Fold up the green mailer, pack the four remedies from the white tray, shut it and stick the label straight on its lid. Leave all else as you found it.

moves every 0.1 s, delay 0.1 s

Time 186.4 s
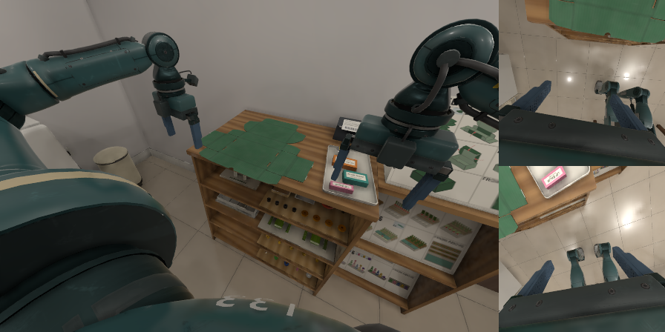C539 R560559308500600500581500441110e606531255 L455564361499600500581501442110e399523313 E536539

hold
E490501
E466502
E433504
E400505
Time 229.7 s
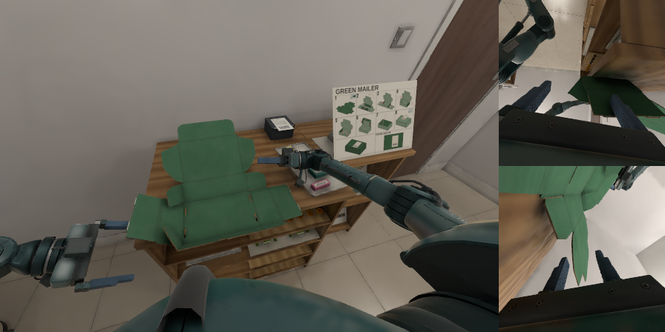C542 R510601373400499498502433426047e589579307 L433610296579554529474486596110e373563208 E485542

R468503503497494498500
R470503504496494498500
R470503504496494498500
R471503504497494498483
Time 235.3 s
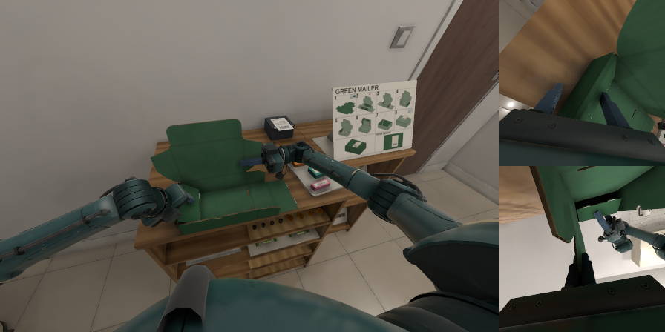C541 R496593362403499475525501403003e583579311 L448614332500586552580469551066e387571258 E485542

L497494519510522523500
L500496514508519522489
L502499508504510515500
L501502502501501508491
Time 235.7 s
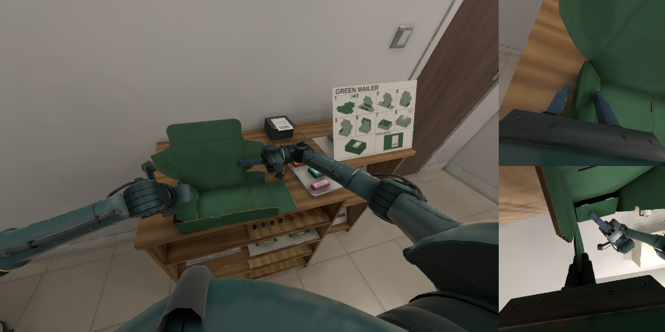C542 R495593362403499476524501403003e584579310 L447611339490577563598495521047e389567264 E485542

L503509497500497504500
L502515494499496503494
L502515494
L499510497499499501489
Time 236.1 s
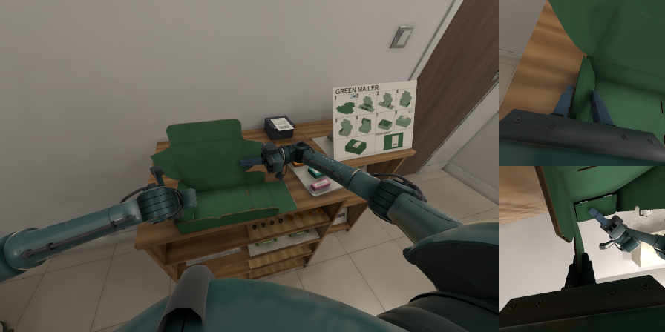C542 R495593361403499476524501403003e584579310 L448614338484576563597499525033e391569265 E485542

L497505498
L497501499500500500490
L496500499500500500486
L497498500500500500492
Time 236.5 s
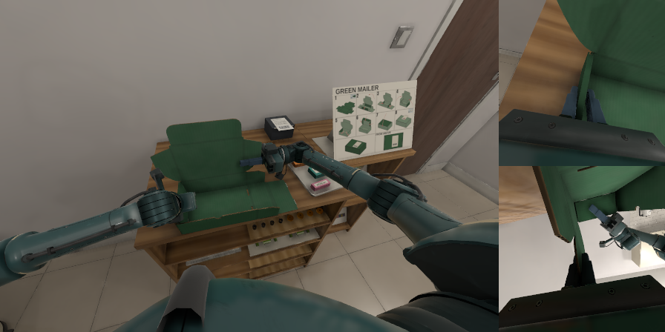C542 R496593361403499476524501403003e584579310 L447616337484576562597500525014e391570264 E485542

L498497501500499501493
L498496501500499501494e499495503
L498496501500499500494
L499496501500499500495
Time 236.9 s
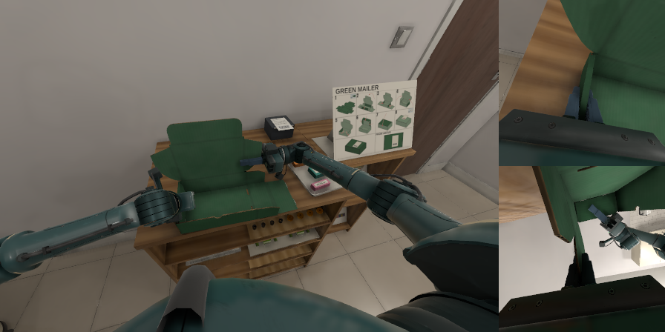C542 R496593361403498476524501403003e583579310 L447615337484577562597500525010e390569264 E485542

L500496501500499500495
L500497501501499500495
hold
hold
hold
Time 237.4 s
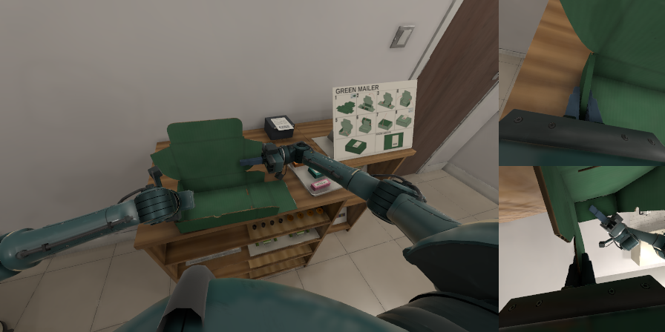C542 R496593361403498476524501403003e583579310 L446614336484577561597501525009e390568265 E485542

hold
R500504499500499497506 L500506501501500499506
R500504499500499497515 L499513500
R500504499499499498513 L499517499
